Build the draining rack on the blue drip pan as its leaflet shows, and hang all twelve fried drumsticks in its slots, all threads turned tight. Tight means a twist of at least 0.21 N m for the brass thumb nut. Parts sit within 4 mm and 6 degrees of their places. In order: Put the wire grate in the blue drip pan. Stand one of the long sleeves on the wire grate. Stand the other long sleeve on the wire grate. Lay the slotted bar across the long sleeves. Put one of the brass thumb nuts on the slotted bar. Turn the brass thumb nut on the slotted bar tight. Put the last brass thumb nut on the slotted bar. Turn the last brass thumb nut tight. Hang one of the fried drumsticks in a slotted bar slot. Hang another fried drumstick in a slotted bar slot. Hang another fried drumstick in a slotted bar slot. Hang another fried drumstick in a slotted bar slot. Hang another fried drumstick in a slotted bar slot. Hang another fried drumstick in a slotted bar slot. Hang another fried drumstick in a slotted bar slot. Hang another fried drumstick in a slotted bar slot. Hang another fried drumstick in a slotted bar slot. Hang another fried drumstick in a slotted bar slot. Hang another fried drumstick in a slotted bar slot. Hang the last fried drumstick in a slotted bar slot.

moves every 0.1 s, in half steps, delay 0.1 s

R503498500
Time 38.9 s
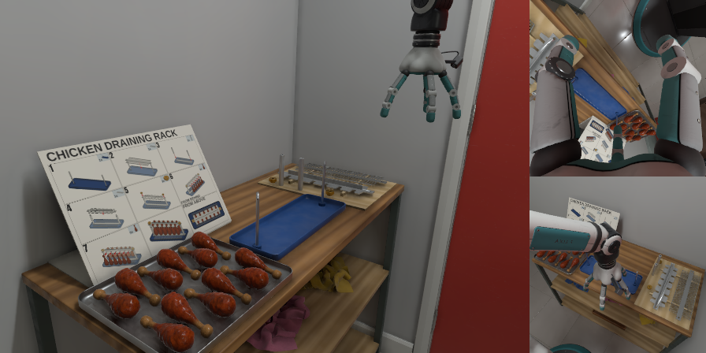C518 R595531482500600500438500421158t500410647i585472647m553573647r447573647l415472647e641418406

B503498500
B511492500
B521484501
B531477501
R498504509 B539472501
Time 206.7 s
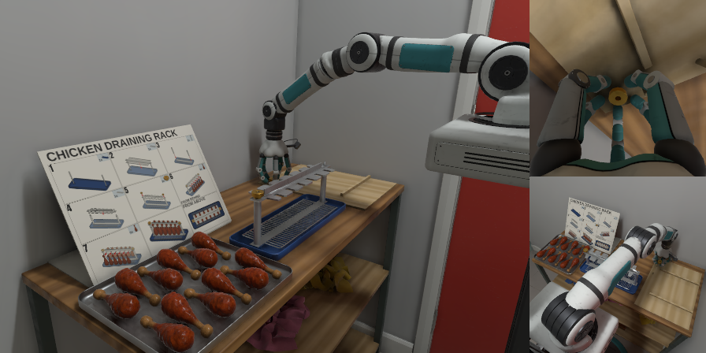C518 R511608581500600500451500413044t500470646i528491647m517524647r483524647l471491646e572496515

Rt500505500i495502500m496495500r503495500l505501500
Rt500508500i491503500m494492500r505493500l508502500
Rt500510500i489503500m493491499r507491500l510503500
Ri494502500m496495499r504495500l510503500
Ri494502499r504495499l505502500
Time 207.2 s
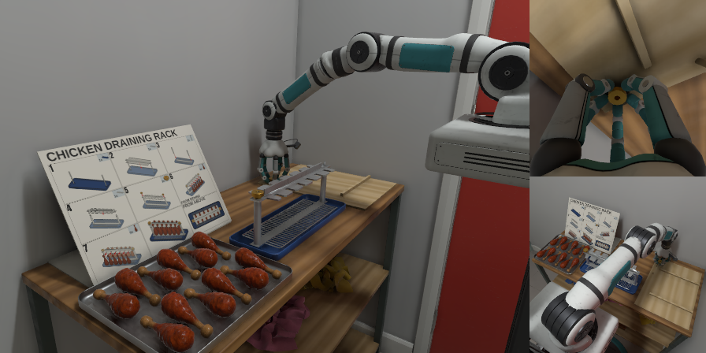C518 R511608581500600500451500413026t500479647i519494647m512517647r487517648l480493647e572496515

Rt500503498i496501498m497495497r503496497l503501498
Rt500507496i489503494m492489494r507489494l509503494
Rt500512493i483505490m488484489r511484489l516505490
Rt500513493i482506490m488484489r511483489l518506490
Ri483507490l517506490
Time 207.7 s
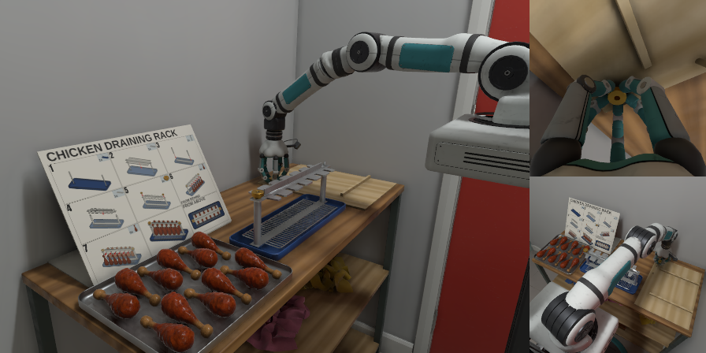C518 R511608581500600500451500413023t500480646i517494646m511515646r489516647l481494646e572496515

hold
R503494500
R504476498
R508452496
R524432485500496500500
R540422470500488500500
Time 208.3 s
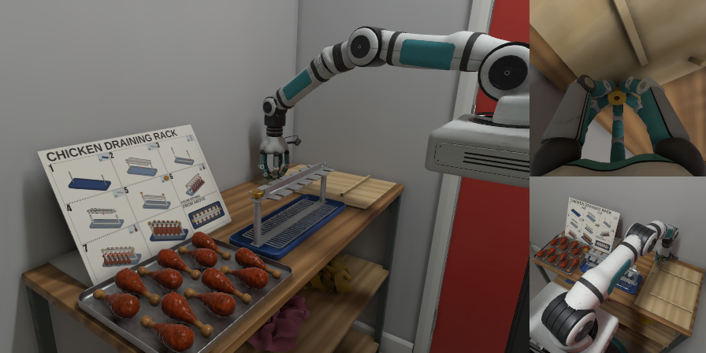C518 R512601580500600500451500413023t500480646i517494646m511515646r489516647l481494646e573486514

R548430446500474500500
R552444427500460500500
R555452416498452499500
R557452410498450499500
R558452409498450499500
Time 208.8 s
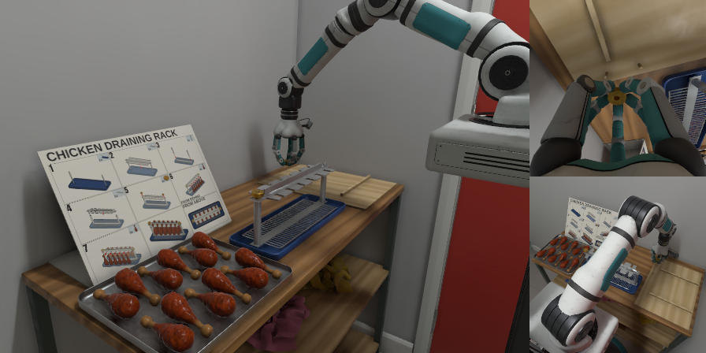C518 R525585563500600500482500402023t500480646i517494646m511515646r489516647l481494646e582455503

R558452409498450499500i485507490m490485490r510483489l517505490
R558452409498448499500
R557452410498448499500
R555454416498452499500
R552460424498456499500
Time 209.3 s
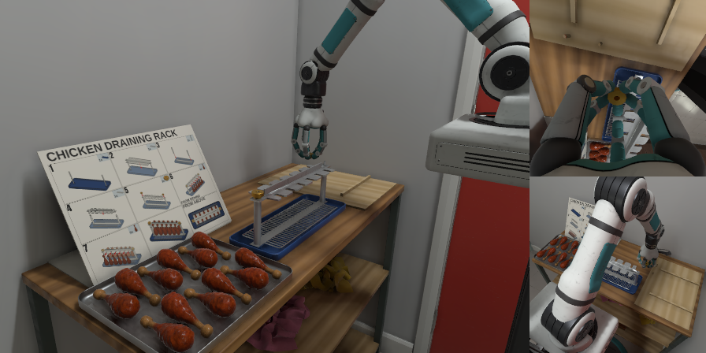C518 R541572538500600501530501405023t500480646i517494646m511516646r489516647l481493646e594434487

R538482443498468499500
R524506465498480499500
R512512484
hold
hold
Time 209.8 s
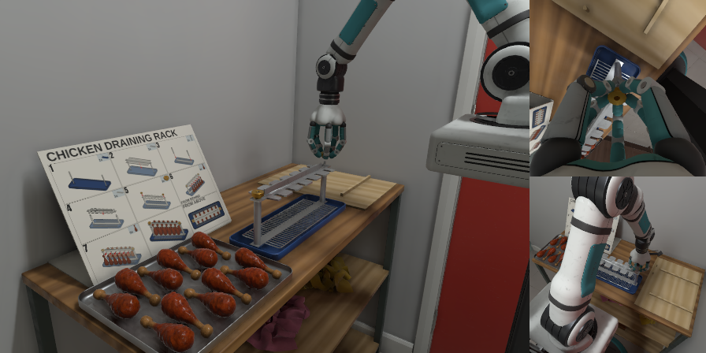C518 R548570527500600500550500414023t500480646i517494646m511516646r489516647l481493646e598430482

R503498500500500500500
hold
R502500501t500513493i485507491m490484490r509483489l517506490
R502506501
R502512501
R502514501
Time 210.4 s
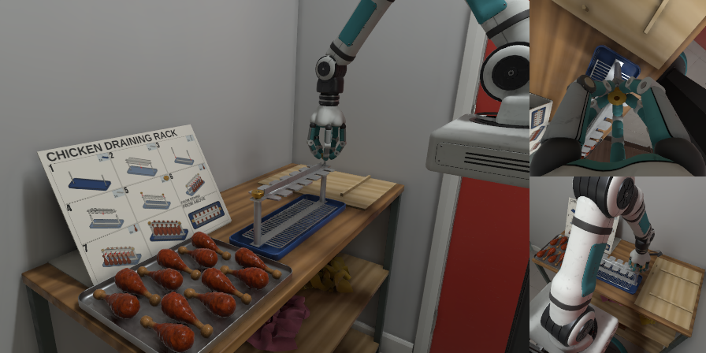C518 R548571528500600500550500414023t500480646i517494646m511515646r488516647l481493646e597431483

R502514501
R503512500
R503508500
hold
hold
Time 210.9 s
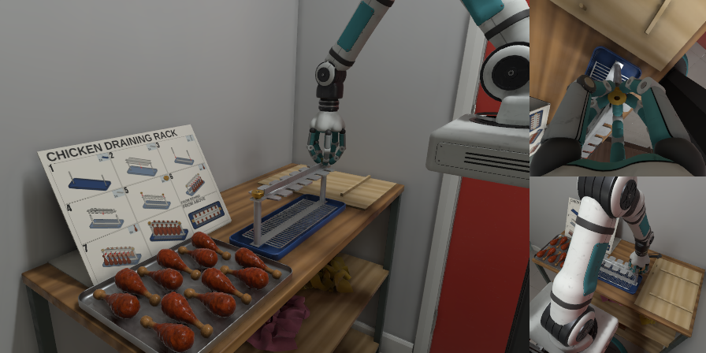C518 R548574528500600500550500414024t500480646i518494646m511516647r488516647l481493646e595432484

Rt500511495i487506493m492486492r508485491l515505492
Rt500505498i495502498m496494497r503494497l506502497
Rt500499500i500500499m500501500r500501500l499500500
Ri500500499
Ri500500499m500500499r499500500
Rt500499500i501500500m500500499r499500500l499500500
Rt500498500i502499500m501501500r498501500l498499500
Rt500497500i503499500m502502500r498502500l497499500
Ri502499500r498502500l498499500
Rt500500499
Rt500500499i502500500m501502500r499501499
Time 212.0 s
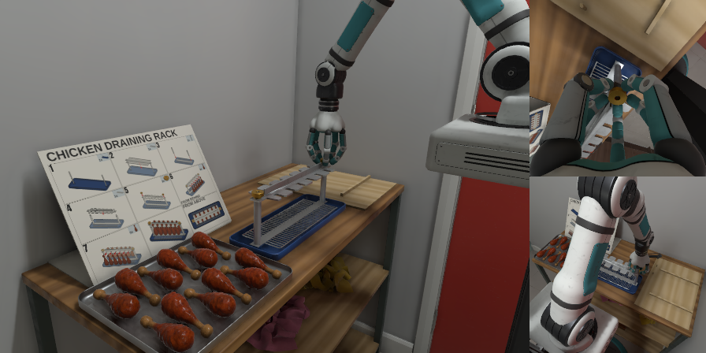C518 R548574528500600500550500414033t500475646i522493646m514519647r485520647l477492646e595432484

R503494500t500500501i502500500m501501500
R503490500t500499501
R503482500500494500500l499500500
R503474500500488500500
R501478498500484500500
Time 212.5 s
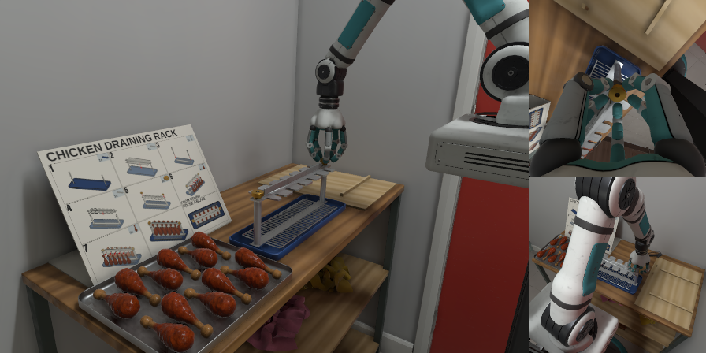C518 R548571528500600500554500416034t500475647i524493646m515520647r485520646l476492646e597431483

R500490500500482500500
R502498501499488502500
hold
hold
hold
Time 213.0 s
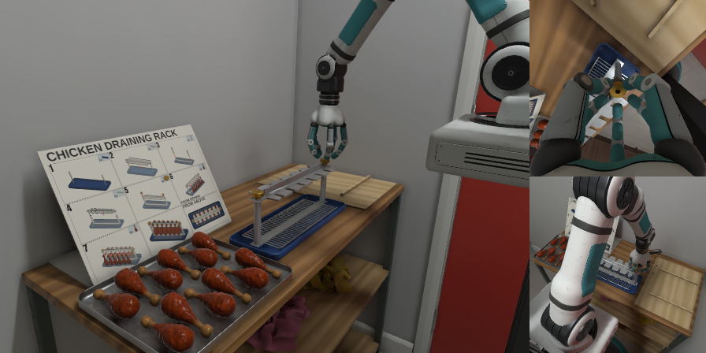C518 R548570528500600500561500421034t500475647i524493646m515520647r485520646l476492647e598430482

hold
Rt500501500m499499500l501500500
R500496500t500505500i496501500m497496500r502497500l504502500
R500498500r503497500
R503502500t500505500i496501500m497495500l505502500
R503508500t500505500i495501500m497496500r503497500l505501500
R503512500500504500500r502496500l505501500
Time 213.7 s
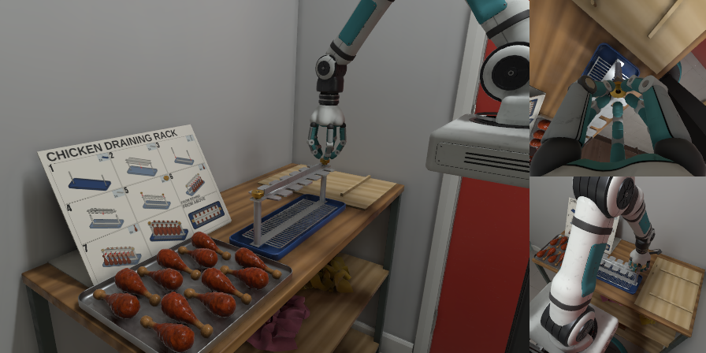C518 R548571528500600500561500421024t500481647i520494646m511515647r488517646l481494647e597431483

R503510500500524500500i496501500r502496500
R502504501500550500500t500503498i496501498m497495498r502497498l505502498
R502504501500578500500t500506497i493503496m494492496r504495496l508503496
R502506501500598500500t500506497i493503496r504495496l508503495
R500506500500604500500t500506497i493503496m492491494r504494496l509502495
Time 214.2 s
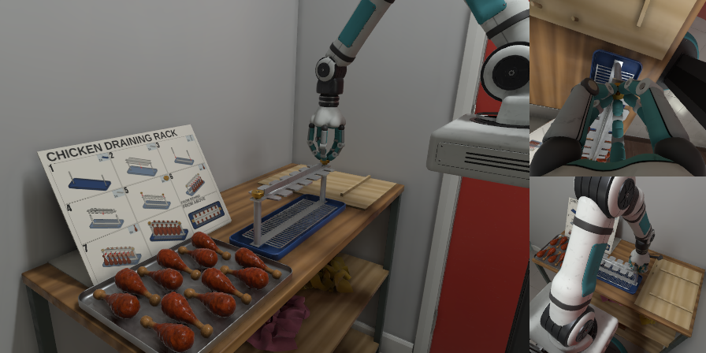C518 R548571528500600500511500401016t500486645i515495646m511513646r490514645l485496646e597431483

R500506500500606500500r505493496
R502506501502606501500i492503496
R502506501502606501500m492492495
R502506501500606500500
R502506501500606500500
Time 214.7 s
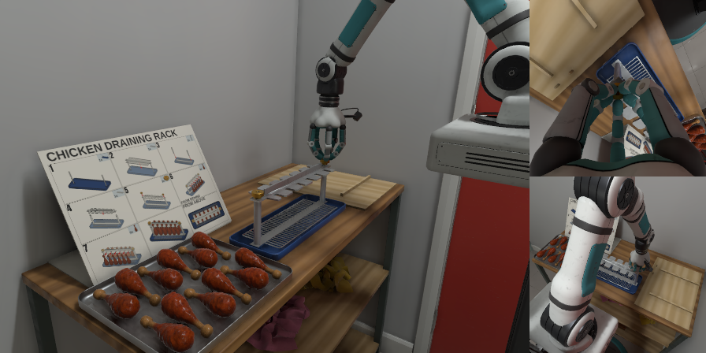C518 R548571527500600500423500437016t500486645i515494646m511512646r490514645l485495646e597431483

R502506501500606500500
R502506501500606500500t500505498i493503496r504494497
R502506501500608500500m493493495
R503506500500608500500r504495497
R503506500500606500500i494503497m493494496l507502496
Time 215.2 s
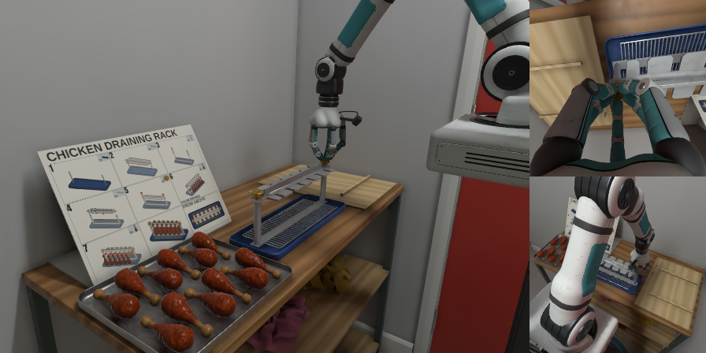C518 R548571528500600500405500531016t500485646i515494646m511512646r490513645l485495646e597431483

R503506500500606500500t500504498i495503497m494494496r503496497l506502497
R503506500500606500500t500503499i496503498m494495497r502497498
R503506500500606500500l505502498
R503506500500606500500i496502498m495496497
R503506500500606500500t500502499i497502499r502498499l504501498
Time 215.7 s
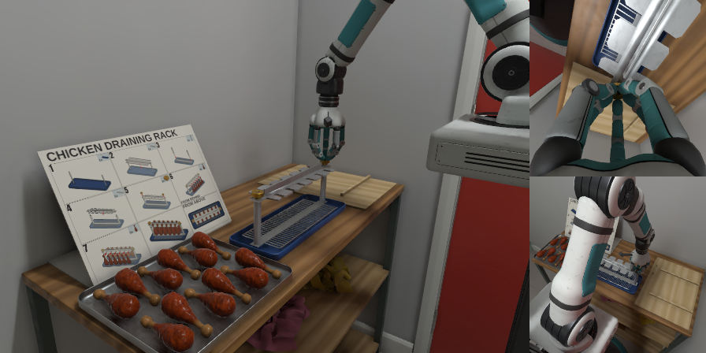C518 R548571528500600500483500599016t500486646i515494646m511512646r490513645l485495646e597431483

R503506500500606500500i498502499m496497498r501499499l503501498
R503506500500606500500t500501499i499501499
R503506500500606500500m497498499l502501499
R503506500500606500500r501500500
R501506498500606500500t500503499i496502498m495495497r502497499l505502498
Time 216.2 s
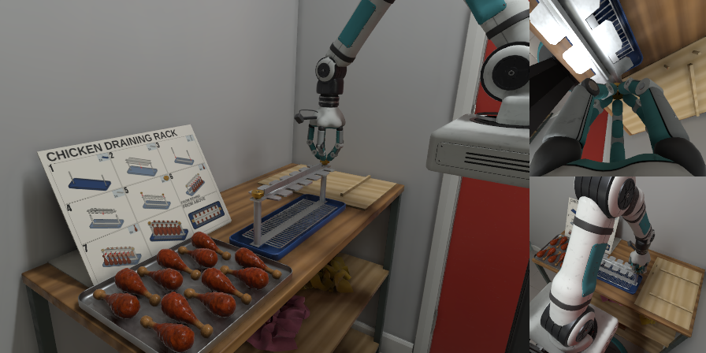C518 R548571528500600500573500568016t500485646i515494645m510512646r490514645l484495646e597431483

R501506498500608500500t500504498i495503497m494494496r503496497l507502496
R503506500500608500500
R503506500500606500500r503496498l507501497
R501506498500606500500r503496498
R501506498500598500500r504495497
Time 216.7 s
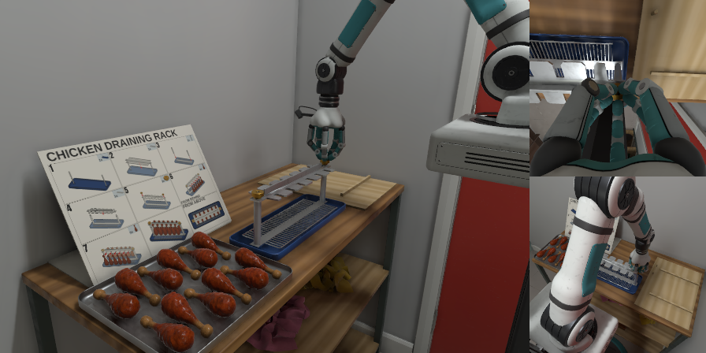C518 R548572528500600500599500485016t500486645i515494645m511512646r490514646l484496646e597431483

R501506498500586500500
R501506498500556500500
R501506498500524500500
hold
hold
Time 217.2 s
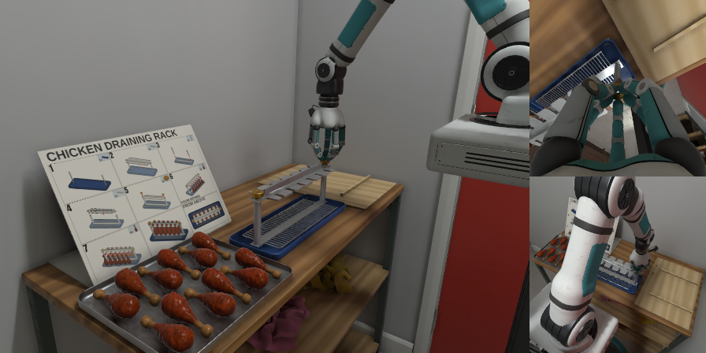C518 R548572528500600500583500445016t500486645i515494645m511512646r490514646l484496646e597431483

R500498500
R500490500499496502500m494495497r503496498
R501490498499474502500
R503490500502448501500t500503499i495502498l506501497
R503496500502422501500t500495502i504498503m501502501r498502502l496498502
R503498500500406500500m503504502
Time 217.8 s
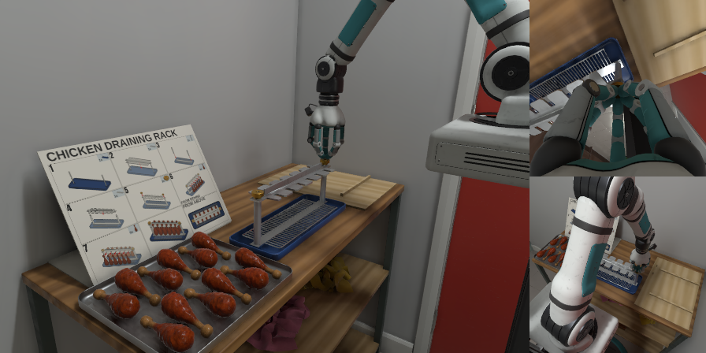C518 R548570528500600500595500470008t500488644i512496644m507509645r492511644l489497644e597430482

R503500500500398500500
R502500501500396500500r499501501
R503498500500396500500
R503498500500394500500
R503498500500394500500
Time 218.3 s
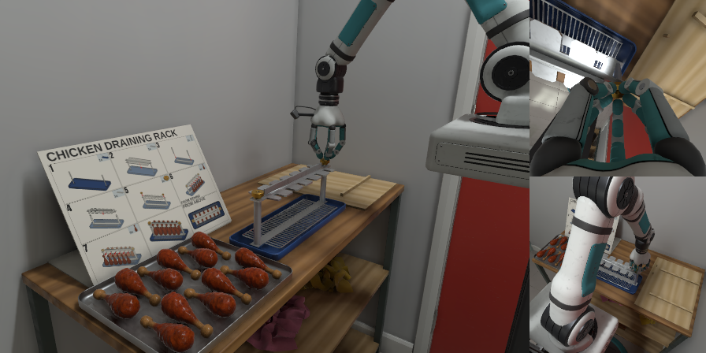C518 R548570528500600500572500570017t500483646i516495647m509513647r490514646l484495646e597430482

R502498501500396500500
R502498501500396500500
R503500500500396500500
R503500500500396500500
R503498500500396500500
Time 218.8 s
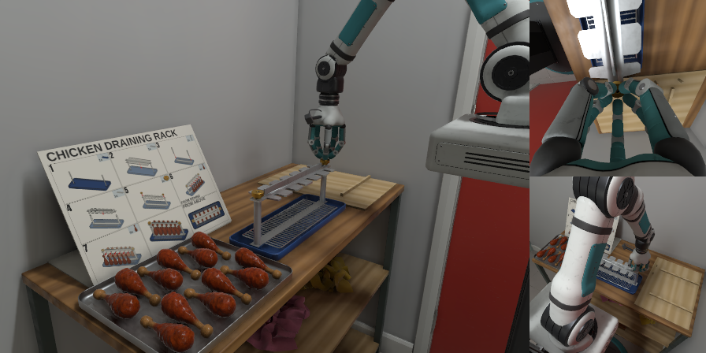C518 R548570528500600500491500600017t500483646i516495647m509513647r490514646l484495646e597431482

R503498500500394500500
R503498500500394500500
R501500498500396500500
R500498500500396500500
R502498501500396500500
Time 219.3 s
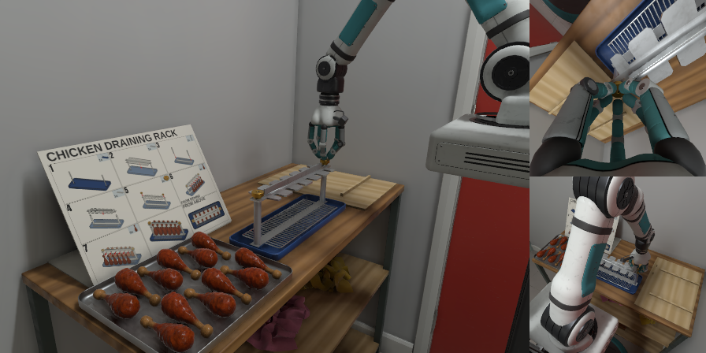C518 R548570527500600500411500546017t500483646i516495647m509513647r490514646l484495646e597431482

R503498500500396500500
R503500500500394500500
R503498500500394500500
R503498500500396500500
R503498500500396500500
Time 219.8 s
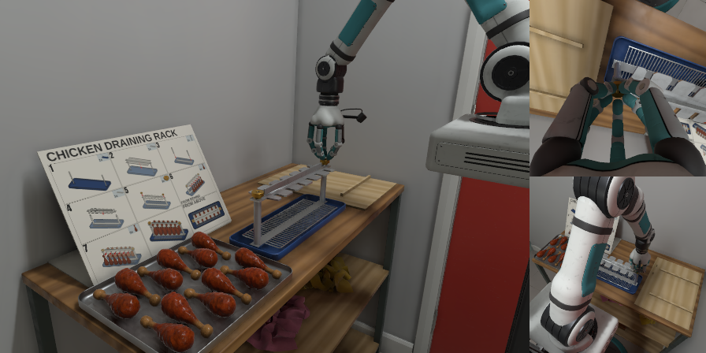C518 R548570528500600500413500451017t500483646i516495647m509513647r490514646l484495646e597431483

R503500500500396500500
R503500500502396501500
R503498500502396501500
R503498500500394500500
R503498500500396500500
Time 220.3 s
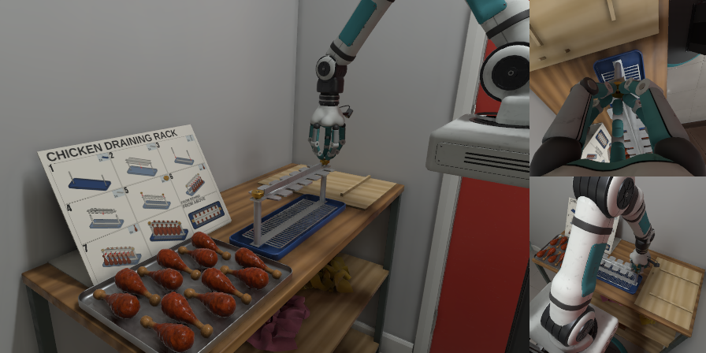C518 R548570528500600500494500400017t500483646i516495647m509513647r490514646l484495646e597431483

R502498501500404500500
R503498500500416500500
R501504498500444500500
R503512500
R502510501500514500500
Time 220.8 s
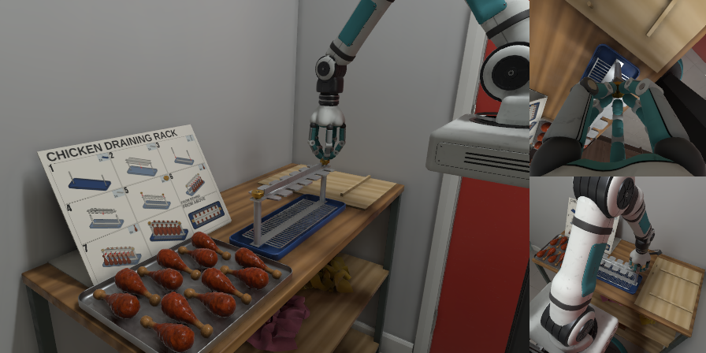C518 R548571528500600500561500421017t500483646i516495647m509513646r490514646l484494646e597431483

R502508501500544500500
R500508500502572501500m501501501
R500508500502594501500l501500500
R500508500500604503500m501502502
R502506501499606502500m500503502l501500500
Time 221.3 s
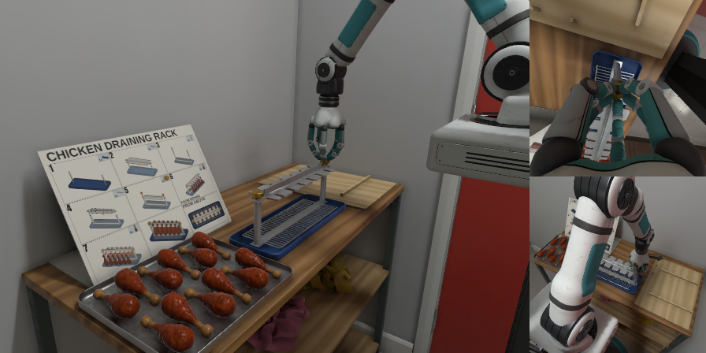C518 R548571527500600500498500400017t500483646i516495647m510512645r490514646l484495647e597431483

R502506501500606500500
R502508501501608498500
R502508501500608500500m500504503
R502508501502606501500l502500500
R503508502500606500500m500505503
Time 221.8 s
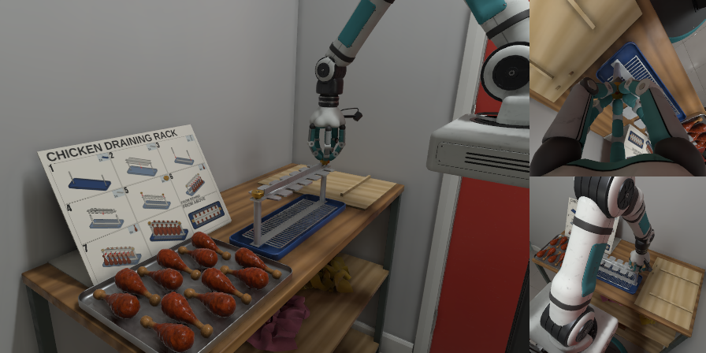C518 R548571527500600500415500447017t500483646i516495647m510511646r490514646l484495647e597431483

R503508502500608500500m500506503
R504508501501608498500
R503508500501606498500m499507503
R503508500500606500500
R503508500500608500500
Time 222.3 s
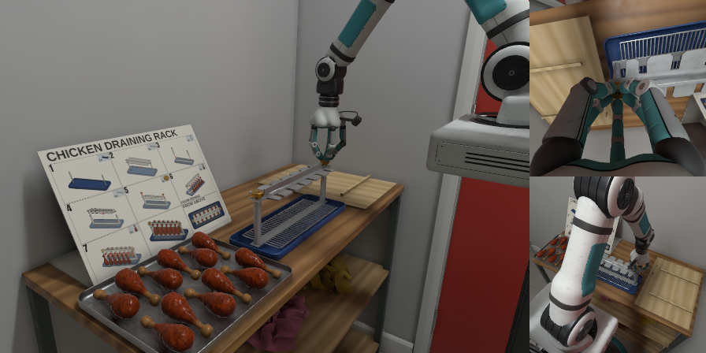C518 R548571528499600500409499542016t500483646i516495647m510512646r490514646l484494647e597431483

R503508500498608499500m500507503l501501499
R503508500498608499500m500508503
R503508500500608500500
R504508501500606500500m501508504l502501499
R504508501500606500500
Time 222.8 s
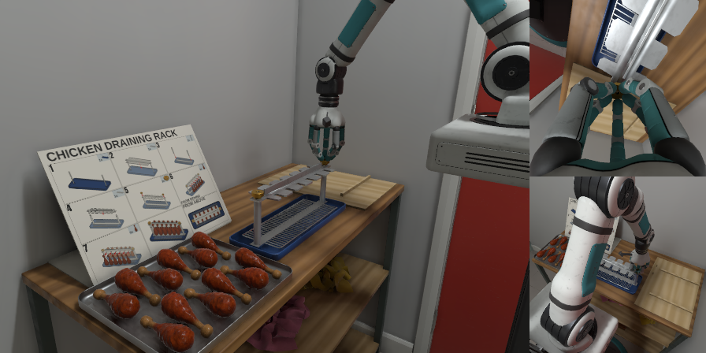C518 R548571528500600500486499599016t500483646i516495647m509512646r490514646l483495647e597431483

R504508501498608499500m502508504
R503508500497608500500m502509504l503501498
R503508500499606502500
R506508499500606500500m503509504l504500498
R504508498498608499500
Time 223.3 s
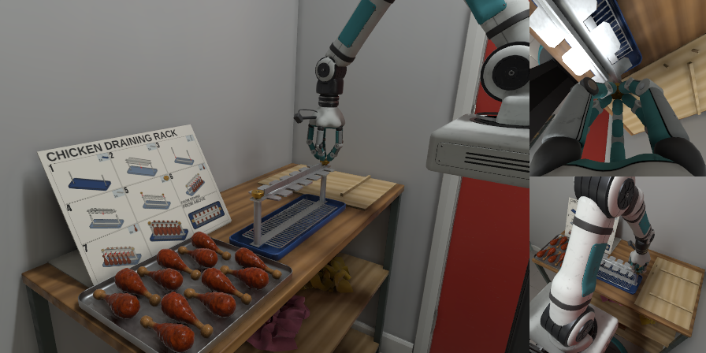C518 R548571528499600501568500573017t500483646i516495647m508513646r490514647l482495647e597431483

R504508498498608499500l505500498
R504508498499608502500m504509504
R504508498499606502500
R504508498499602502500
R503508500498592499500m504508505
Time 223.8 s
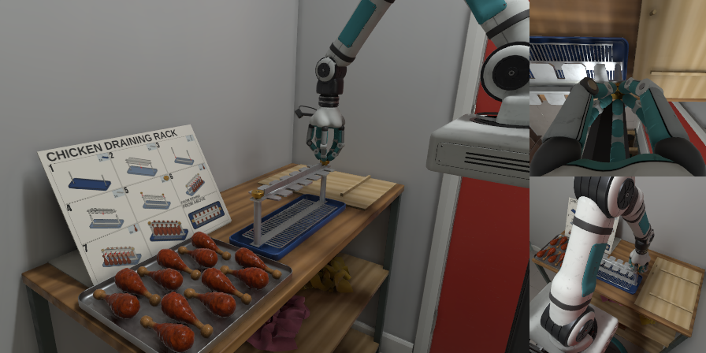C518 R548571528500600501599500484018t500483646i516495647m509514646r490514647l484495647e597431483

R503508500498568499500
R504508498499534502500m504508505
hold
Rm504508504l501500500
Rl498500501
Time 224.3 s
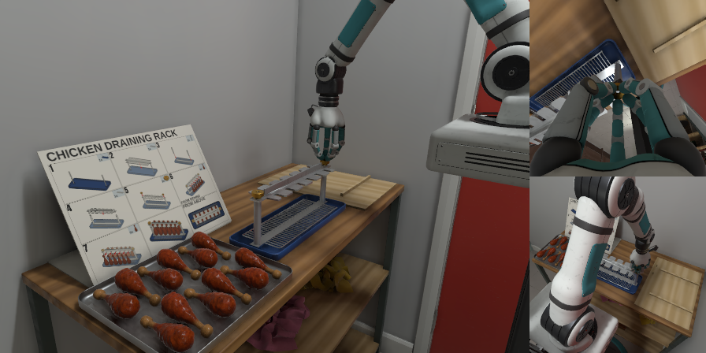C518 R548571528500600500585500447017t500483646i516495647m509513647r490514647l487495646e597431483

R504506498m505508504
R504498498l498500501
R503494500500490500500
R503494500500466500500m501502501
R503496500499440502500m497495497
R503498500499416502500m497494496
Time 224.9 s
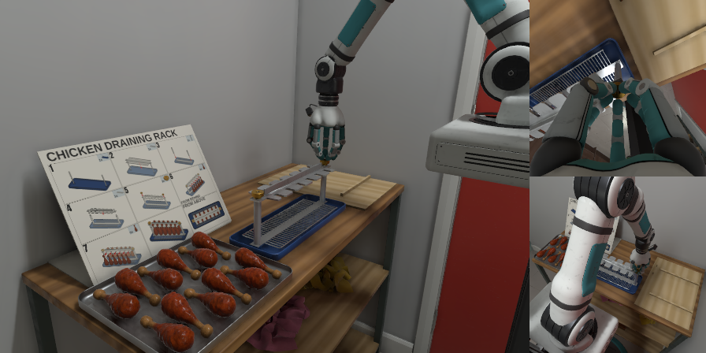C518 R548571528500600500595500470022t500483646i516495647m512519649r490514647l485495646e597431483

R503498500502402501500m497495497
R501498498502396501500
R501500498500396500500
R502500501500396500500
R502498501500396500500
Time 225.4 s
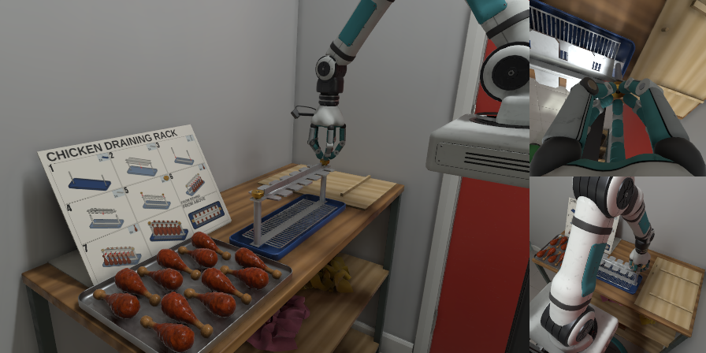C518 R548571527500600500585500553018t500483646i516495647m510514647r490514647l485495646e597431483

R503498500500396500500
R503498500500396500500
R503500500500396500500
R503500500500396500500
R503498500500396500500
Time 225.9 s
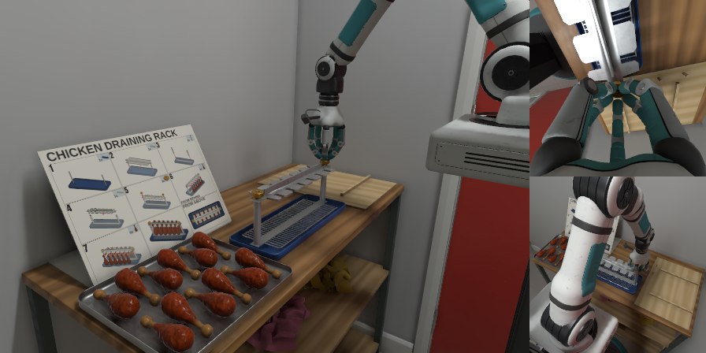C518 R548571528500600500502500600018t500483646i516495647m510514646r490514647l485495646e597431482

R503498500500396500500
R503498500500396500500
R502500501500396500500
R502498501500396500500
R503498500500396500500
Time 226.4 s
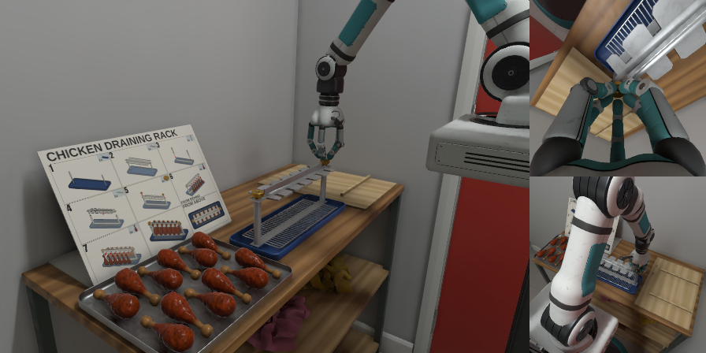C518 R548571528500600500418500557018t500483646i516495647m510514646r490514647l485495646e597431483

R503498500500396500500
R503500500500396500500
R503500500500396500500
R503498500500396500500
R503498500500396500500
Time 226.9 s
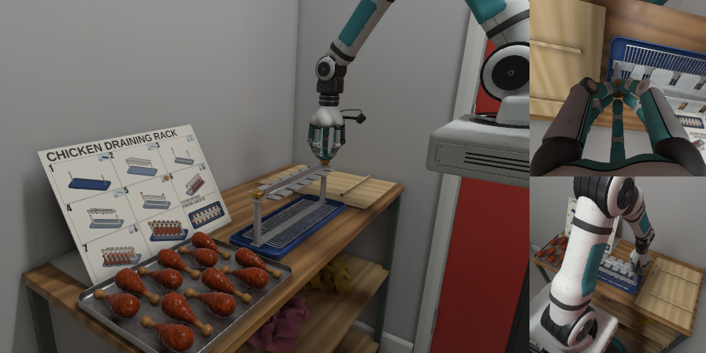C518 R548571528500600500407500462018t500483646i516495647m510514646r490514647l485495646e597431483

R502498501500394500500
R502498501500394500500
R503498500500396500500
R503498500500396500500
R501498498500396500500
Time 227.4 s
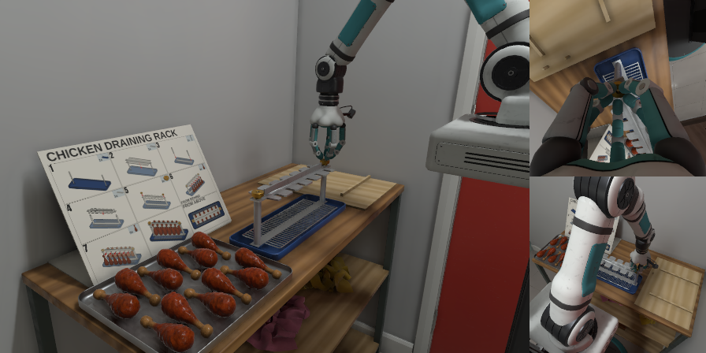C518 R548571528500600500481500402018t500483646i516495647m510514646r490514647l485495646e597431483

R501500498500400500500
R503500500500410500500
R503500500500426503500
R503506500500458503500
R503512500500492500500
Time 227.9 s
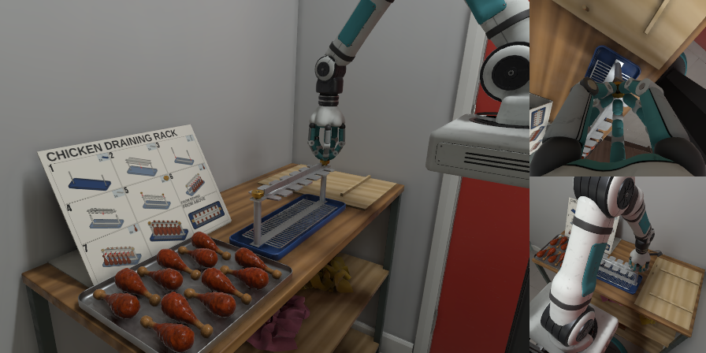C518 R548571528500600500559500419018t500483646i516495647m510514646r490514647l485495646e597431483

R503508500500526500500
R502506501500554500500l499500500
R502506501500580500500i500501500
R503506500500598500500
R503506500500606500500
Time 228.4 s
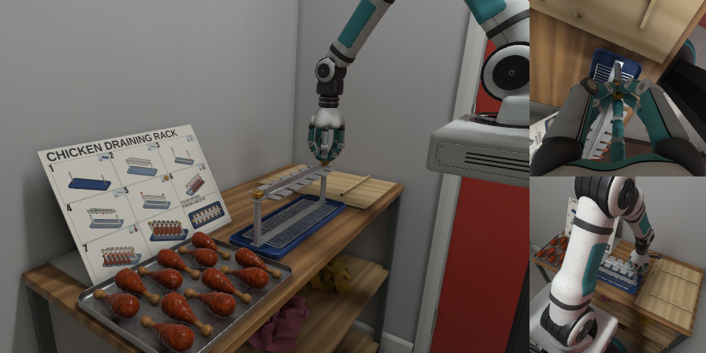C518 R548572528500600500519500402018t500483646i516494646m510513646r490514646l485496646e596431483

R502506501500608500500l499499500
R502506501500608500500r500499501l499499501
R503506500500606500500i500502501
R503506500500606500500t500500501
R503506500500608500500l501500500
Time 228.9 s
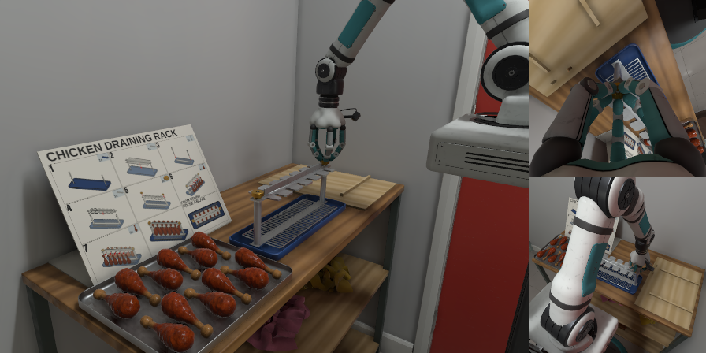C518 R548572528500600500421500438017t500483646i516494647m510514646r491514647l483495647e597431483

R503506500500608500500i500503500r499499500
R503506500500606500500
R503506500500606500500
R503506500500608500500
R503506500500608500500
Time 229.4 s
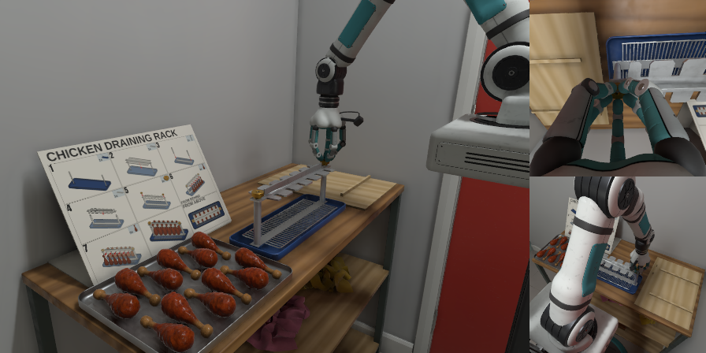C518 R548572528500600500405500532017t500484647i515494647m510514646r490514647l484495647e597431483

R502506501500606500500t500500499i501503499
R502506501500606500500i501504499
R503506500500606500500r499499500
R503506500500606500500
R501506498499608502500i500503500l500501499
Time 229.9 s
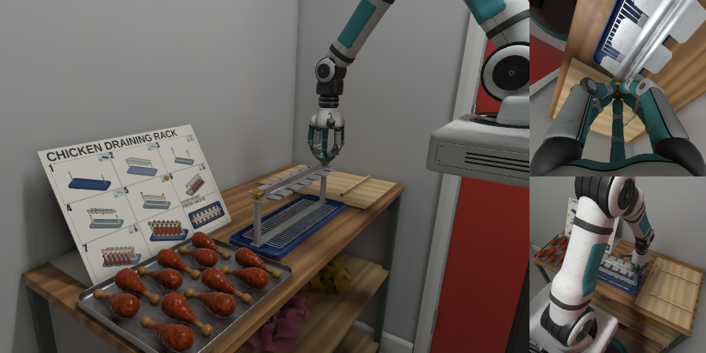C518 R548572528500600500465500594017t500483646i516495646m510514646r490513646l484494647e596431483

R501506498499608502500
R503506500500606500500
R501506498500606500500
R501506498500608500500t500500501i500501501l501501500
R503506500499608502500i500500501
